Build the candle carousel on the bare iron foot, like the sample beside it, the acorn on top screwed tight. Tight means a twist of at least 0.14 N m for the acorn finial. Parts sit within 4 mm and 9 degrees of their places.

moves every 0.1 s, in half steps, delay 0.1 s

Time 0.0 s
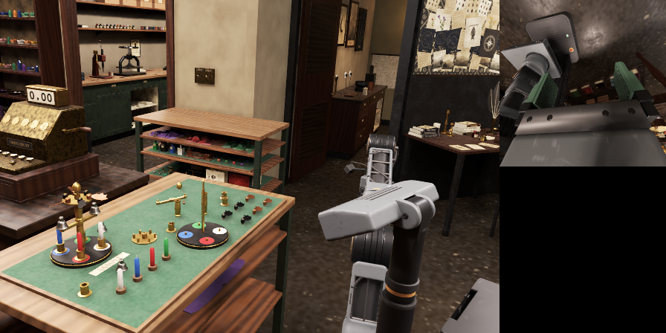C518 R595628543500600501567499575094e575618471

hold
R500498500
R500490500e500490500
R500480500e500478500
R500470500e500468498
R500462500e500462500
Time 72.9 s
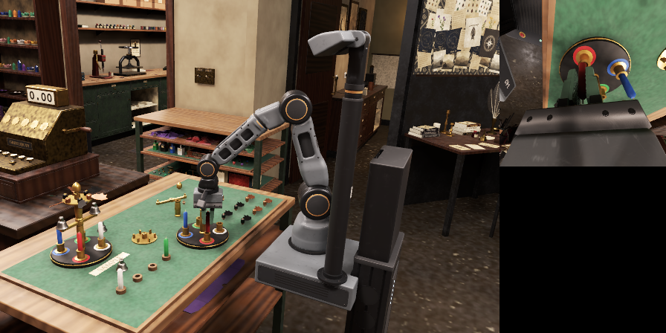C518 R468661582499600500400499493013e535559579

hold
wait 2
R500502500
R500504500
R500506500
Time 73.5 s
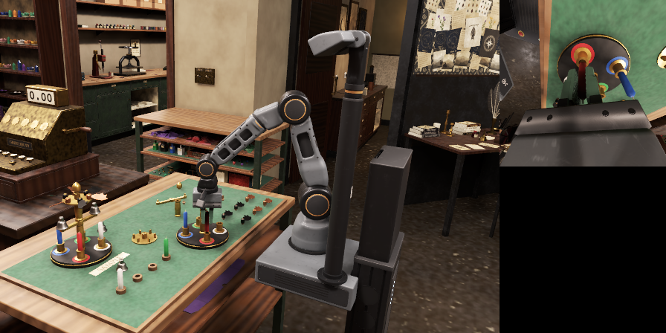C518 R467661582499600500400499493013e534559579

R500508500
R500510500
R502512500
R502512500
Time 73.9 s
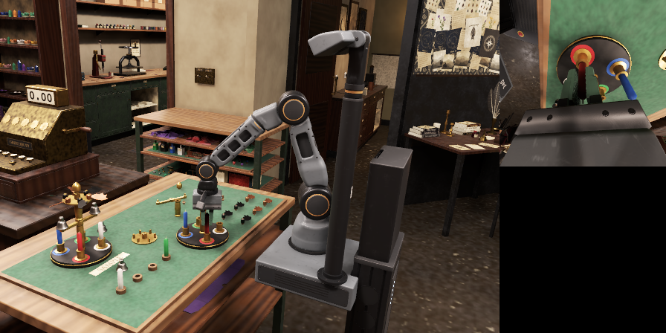C518 R467663582499600500400499493013e533560579

R500512500
R500512500
R500510500
R500506500
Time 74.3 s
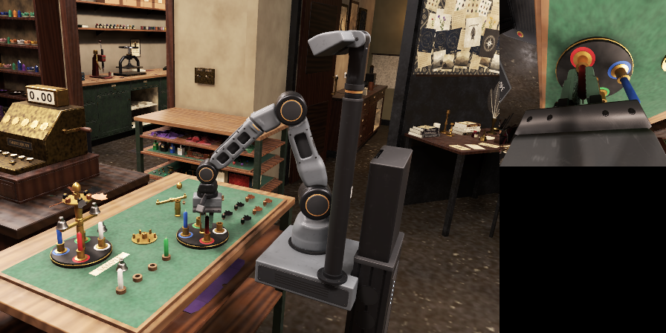C518 R467665582499600500400499493013e531560579

R500504500500500502510
hold
hold
hold
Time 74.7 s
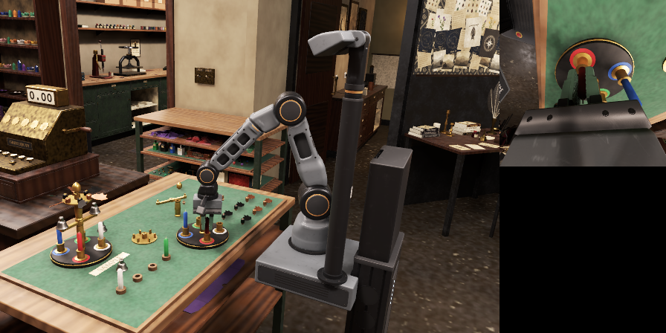C518 R467666582498600500400498493015e531560579

hold
hold
hold
hold
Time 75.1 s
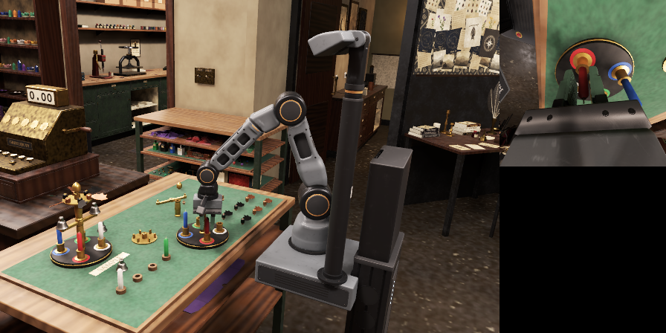C518 R467666582498600500400498493023e531560579

hold
hold
hold
R500488500
